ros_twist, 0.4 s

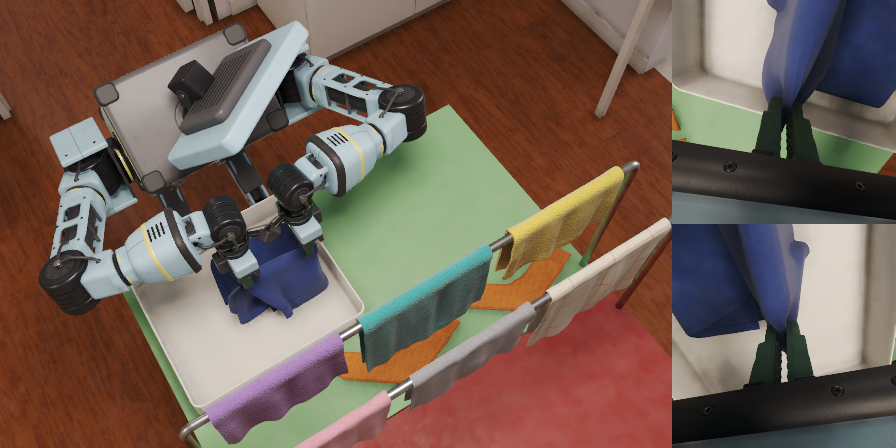R 478 -80 930, 14 -2 -99, 99 1 14, 7. L 480 65 929, 15 0 -99, -99 -1 -15, 7. Base. Camera 1186 -210 2372, -44 22 -87, 51 86 -4

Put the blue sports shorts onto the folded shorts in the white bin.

right_twist: {linear: {x: -0.069, y: 0.000, z: -0.065}, angular: {x: 0.00, y: -0.03, z: 0.00}}
right_gripper: {position: 0.005}
left_twist: {linear: {x: -0.070, y: -0.002, z: -0.062}, angular: {x: -0.01, y: -0.04, z: 0.00}}
left_gripper: {position: 0.006}
cmd_vel: {linear: {x: 0.000, y: 0.000}, angular: {z: 0.000}}
